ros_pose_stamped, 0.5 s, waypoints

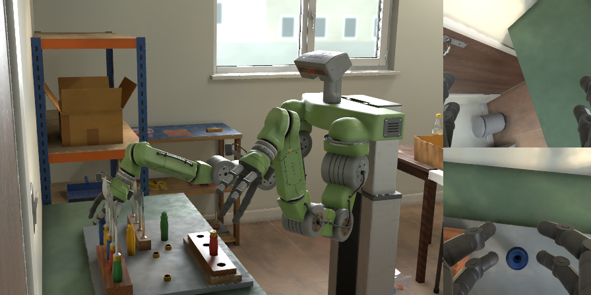R 809 -92 109, 56 9 -82, 16 -99 0, 43, tips 18 -29 147, 18 29 147, -18 29 146, -18 -30 146. L 543 469 321, 66 33 -68, -29 -72 -63, 126, tips 18 74 147, 18 -74 147, -18 -74 147, -18 74 147. Base. Camera 922 1658 745, -28 -93 -22, -96 29 1
right_pose: {position: {x: 0.8090, y: -0.0920, z: 0.1094}, orientation: {x: -0.951, y: -0.076, z: -0.297, w: 0.023}}
right_gripper: {position: 0.0430}
right_thumb: {thumb_x: 0.0184, thumb_y: -0.0295, thumb_z: 0.1470}
right_index: {index_x: 0.0184, index_y: 0.0295, index_z: 0.1468}
right_middle: {middle_x: -0.0184, middle_y: 0.0294, middle_z: 0.1464}
right_ring: {ring_x: -0.0184, ring_y: -0.0297, ring_z: 0.1464}
left_pose: {position: {x: 0.5428, y: 0.4687, z: 0.3206}, orientation: {x: -0.880, y: 0.254, z: -0.295, w: 0.271}}
left_gripper: {position: 0.1261}
left_thumb: {thumb_x: 0.0184, thumb_y: 0.0740, thumb_z: 0.1466}
left_index: {index_x: 0.0184, index_y: -0.0741, index_z: 0.1465}
left_middle: {middle_x: -0.0184, middle_y: -0.0741, middle_z: 0.1465}
left_ring: {ring_x: -0.0184, ring_y: 0.0741, ring_z: 0.1465}
base: {forward: 0.0000, left: 0.0000, turn_left: 0.000}

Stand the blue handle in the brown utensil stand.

right_pose: {position: {x: 0.8094, y: -0.0912, z: 0.1105}, orientation: {x: -0.951, y: -0.076, z: -0.298, w: 0.023}}
right_gripper: {position: 0.0286}
right_thumb: {thumb_x: 0.0184, thumb_y: -0.0242, thumb_z: 0.1455}
right_index: {index_x: 0.0184, index_y: 0.0228, index_z: 0.1453}
right_middle: {middle_x: -0.0184, middle_y: 0.0238, middle_z: 0.1454}
right_ring: {ring_x: -0.0184, ring_y: -0.0241, ring_z: 0.1454}
left_pose: {position: {x: 0.5426, y: 0.4684, z: 0.3213}, orientation: {x: -0.880, y: 0.254, z: -0.295, w: 0.271}}
base: {forward: -0.0005, left: 0.0004, turn_left: 0.000}
